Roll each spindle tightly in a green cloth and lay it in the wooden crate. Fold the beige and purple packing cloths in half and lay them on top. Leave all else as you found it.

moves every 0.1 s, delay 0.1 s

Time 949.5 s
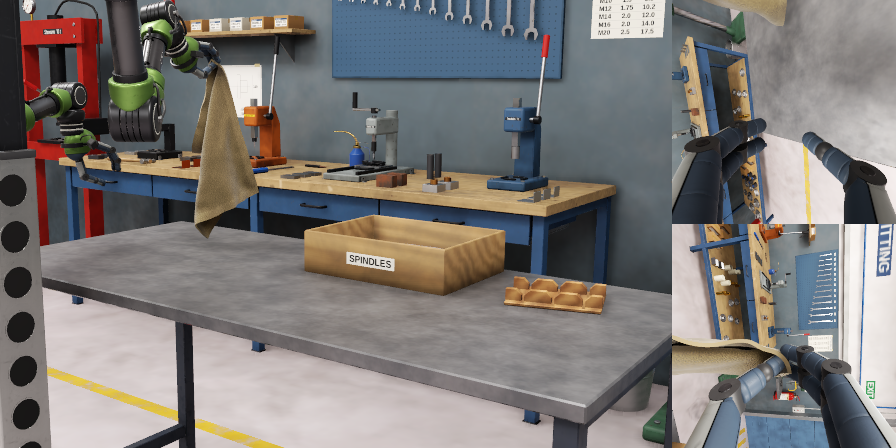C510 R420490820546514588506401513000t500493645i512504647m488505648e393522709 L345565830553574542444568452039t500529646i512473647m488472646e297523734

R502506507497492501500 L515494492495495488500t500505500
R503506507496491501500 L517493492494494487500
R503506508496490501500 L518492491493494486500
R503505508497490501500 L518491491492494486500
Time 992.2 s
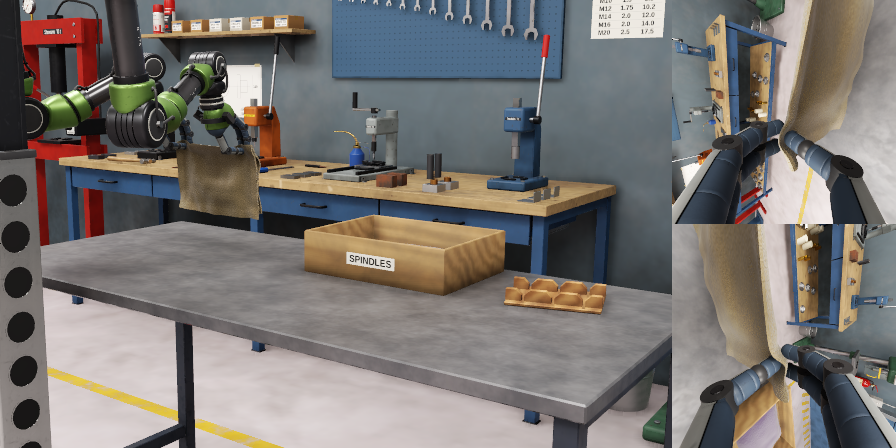C510 R441543798545566561539425553000t500488644i512506647m488504647e396524697 L398543830545566561461575447001t500509645i512492648m488491647e314524758

R501489505
R500494502501500499500
R499498500
L499499499
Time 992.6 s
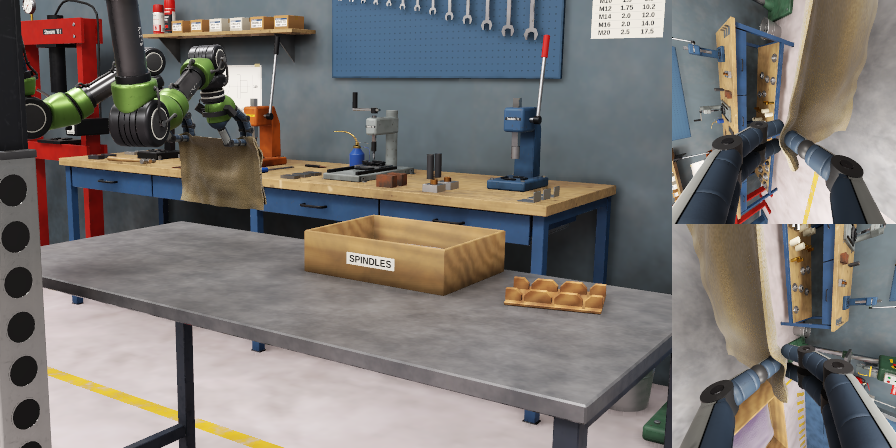C510 R442538801546563562537423551000t500488644i512506647m488504647e397523700 L399538832546563563463578449001t500509645i512491648m488491647e315523759

hold
hold
hold
hold
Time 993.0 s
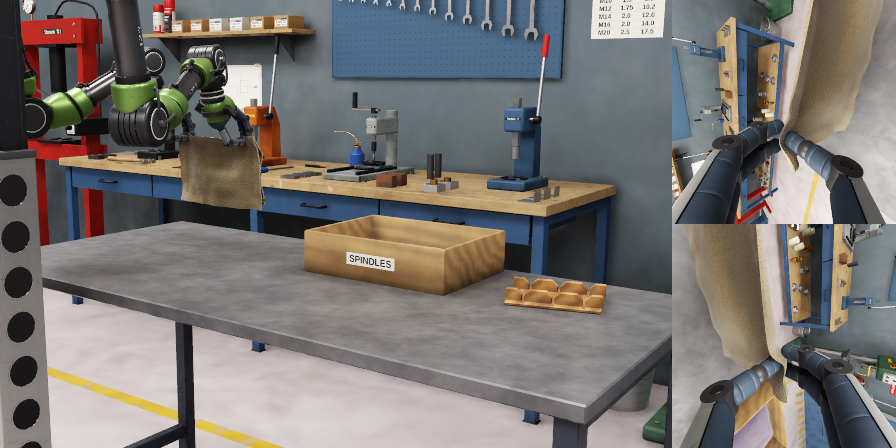C510 R442538801546563563537422551000t500488644i512506647m488504647e397523699 L399538832546563563463578450001t500509645i512491648m488491647e315523759

R499500498 L499499499
hold
R499499498
hold
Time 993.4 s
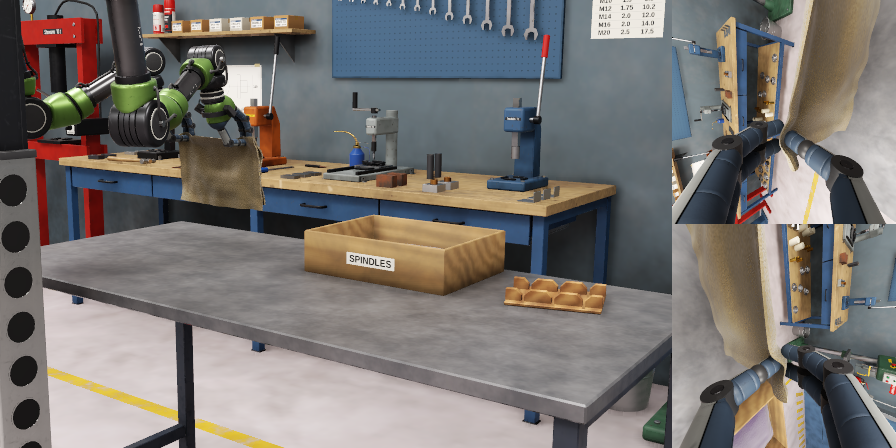C510 R442539800546563562537422551000t500488644i512506647m488504647e397524699 L399538832546563563463578450001t500509645i512491648m488491647e315523759

hold
hold
hold
hold
